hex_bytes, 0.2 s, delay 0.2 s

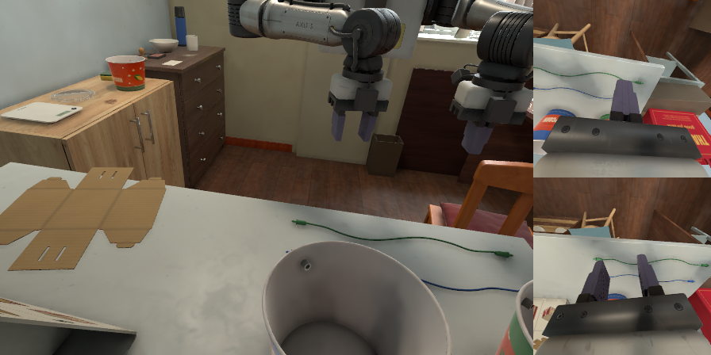R 172 227 550, 0 100 0, 100 0 7, 43. L 380 220 503, 2 100 -1, 98 -2 -19, 0. Base. Camera 1250, 2 52 85, 100 -5 0

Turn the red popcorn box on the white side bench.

8008008008008008008A0800800800800800800FFF800709800
